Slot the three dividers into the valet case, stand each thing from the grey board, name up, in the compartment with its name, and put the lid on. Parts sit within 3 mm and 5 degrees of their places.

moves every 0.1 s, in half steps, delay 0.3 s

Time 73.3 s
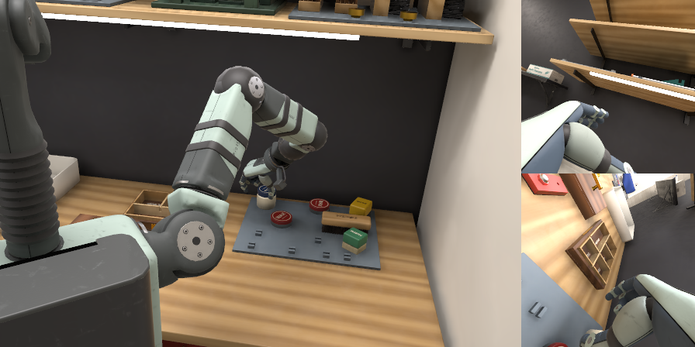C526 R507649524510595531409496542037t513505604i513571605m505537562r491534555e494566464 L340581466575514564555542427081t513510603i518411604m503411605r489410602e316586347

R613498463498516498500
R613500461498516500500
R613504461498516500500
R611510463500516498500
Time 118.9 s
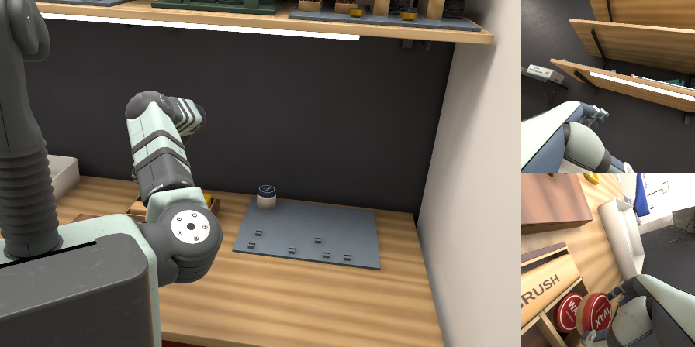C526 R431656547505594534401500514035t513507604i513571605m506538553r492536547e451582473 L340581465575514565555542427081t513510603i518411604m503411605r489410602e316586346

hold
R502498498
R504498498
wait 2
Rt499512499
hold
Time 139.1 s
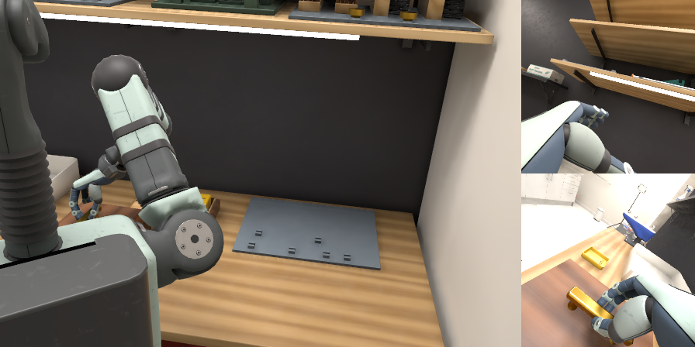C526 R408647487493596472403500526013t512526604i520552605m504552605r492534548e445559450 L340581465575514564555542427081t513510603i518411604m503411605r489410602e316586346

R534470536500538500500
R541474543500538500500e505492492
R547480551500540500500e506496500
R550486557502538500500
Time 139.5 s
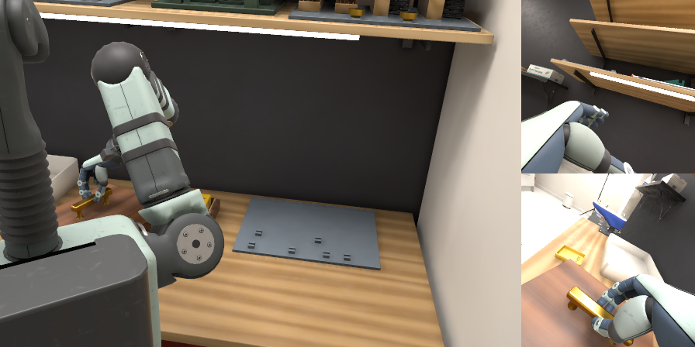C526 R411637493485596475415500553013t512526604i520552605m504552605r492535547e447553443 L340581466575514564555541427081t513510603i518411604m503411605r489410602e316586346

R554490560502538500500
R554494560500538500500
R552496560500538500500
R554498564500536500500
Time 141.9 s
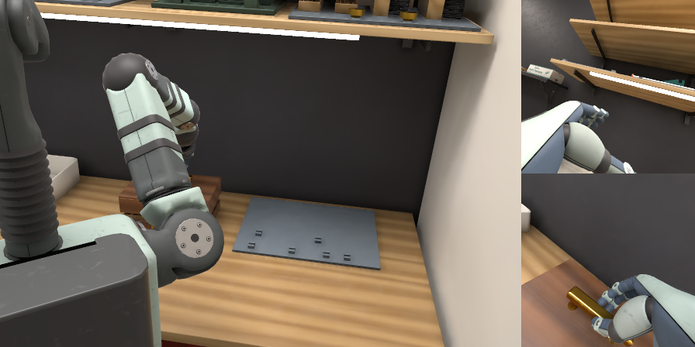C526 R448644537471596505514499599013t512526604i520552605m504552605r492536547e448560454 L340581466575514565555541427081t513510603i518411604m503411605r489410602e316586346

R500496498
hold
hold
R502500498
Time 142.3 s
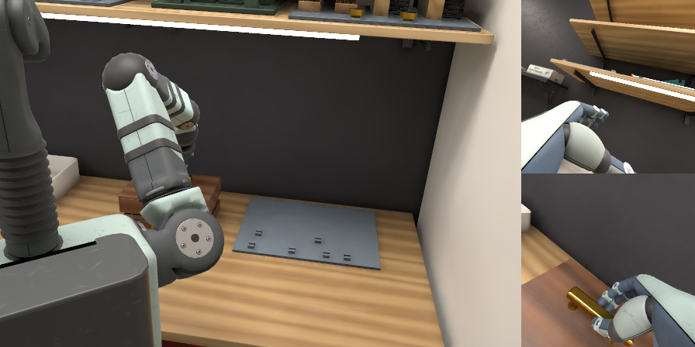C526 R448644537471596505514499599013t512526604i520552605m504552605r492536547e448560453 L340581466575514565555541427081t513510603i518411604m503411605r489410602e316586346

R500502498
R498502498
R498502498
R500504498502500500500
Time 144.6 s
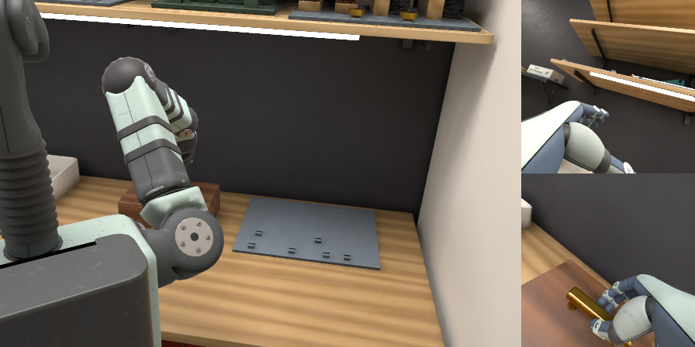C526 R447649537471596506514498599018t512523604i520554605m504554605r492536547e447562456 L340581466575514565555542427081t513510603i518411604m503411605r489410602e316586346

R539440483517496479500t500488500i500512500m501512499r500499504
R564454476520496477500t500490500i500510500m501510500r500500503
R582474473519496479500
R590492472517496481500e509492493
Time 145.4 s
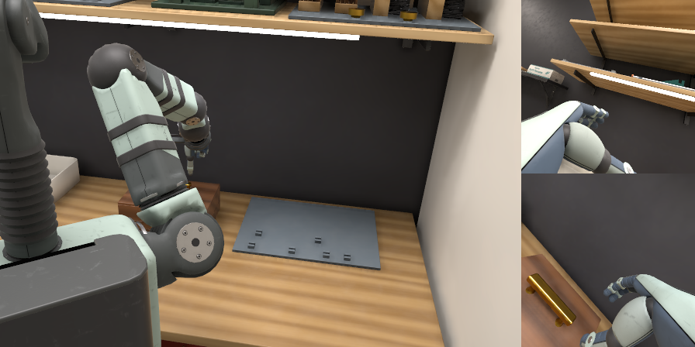C526 R466633531492597524508477597059t512503604i520575605m506575605r492534555e446554444 L340581465575514565555542427081t513510603i518411604m503411605r489410602e316586347

R518500493
hold
hold
hold
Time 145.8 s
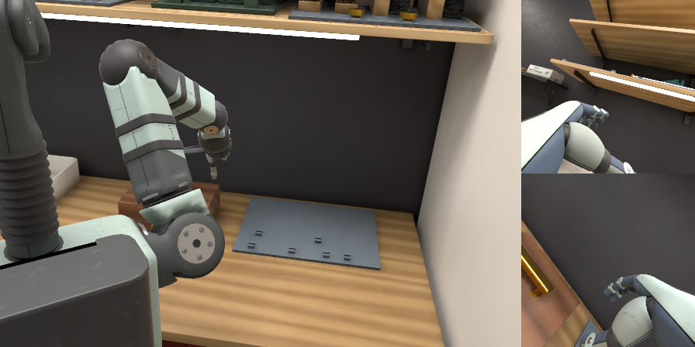C526 R478633527501595532503468595060t512503604i520575605m506575605r492534555e450553444 L340581465575514564555542427081t513510603i518411604m503411605r489410602e316586347

hold
hold
hold
hold
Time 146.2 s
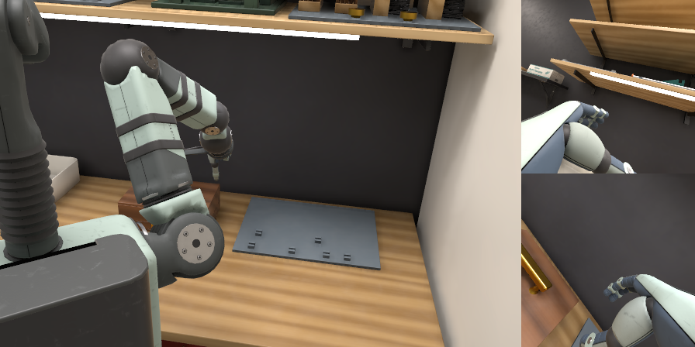C526 R479633527501595532503468595060t512503604i520575605m506575605r492534555e450553444 L340581466575514565555541427081t513510603i518411604m503411605r489410602e316586347

hold
hold
hold
hold
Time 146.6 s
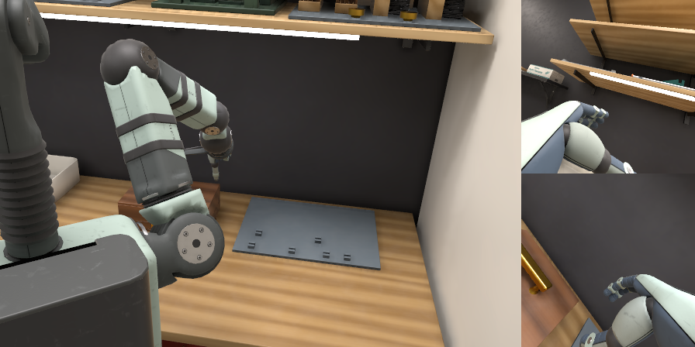C526 R479633527501595532503468595060t512503604i520575605m506575605r492534555e450553444 L340581466575514565555542427081t513510603i518411604m503411605r489410602e316586347

hold
hold
hold
hold
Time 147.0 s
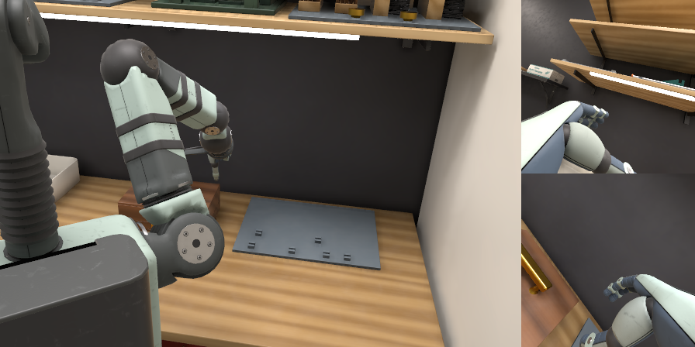C526 R479633527501595532503468595060t512503604i520575605m506575605r492534555e450553444 L340581466575514565555542427081t513510603i518411604m503411605r489410602e316586347

done
